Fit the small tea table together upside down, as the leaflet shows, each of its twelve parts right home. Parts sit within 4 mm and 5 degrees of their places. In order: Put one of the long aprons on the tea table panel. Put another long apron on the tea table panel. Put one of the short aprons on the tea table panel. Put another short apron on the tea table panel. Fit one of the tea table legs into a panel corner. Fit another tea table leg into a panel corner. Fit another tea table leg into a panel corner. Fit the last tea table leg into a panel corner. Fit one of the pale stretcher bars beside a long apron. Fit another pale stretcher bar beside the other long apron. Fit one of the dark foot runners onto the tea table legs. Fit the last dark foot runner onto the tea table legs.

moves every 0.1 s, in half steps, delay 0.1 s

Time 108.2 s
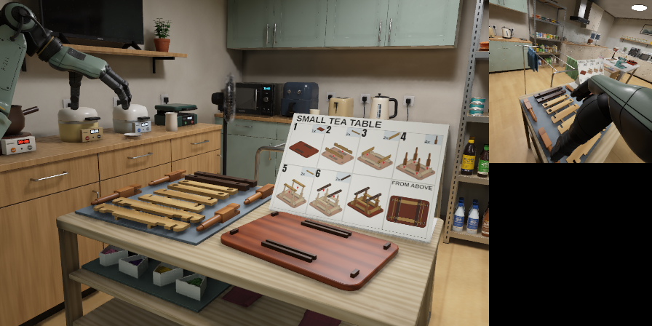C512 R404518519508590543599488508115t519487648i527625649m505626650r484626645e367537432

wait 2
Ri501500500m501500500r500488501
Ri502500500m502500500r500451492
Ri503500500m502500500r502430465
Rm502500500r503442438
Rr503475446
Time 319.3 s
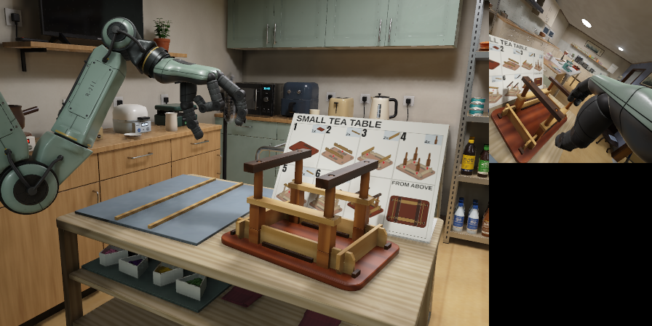C512 R486524459537593498590464475080t519506649i531605650m509606650r487549580e397551432

done
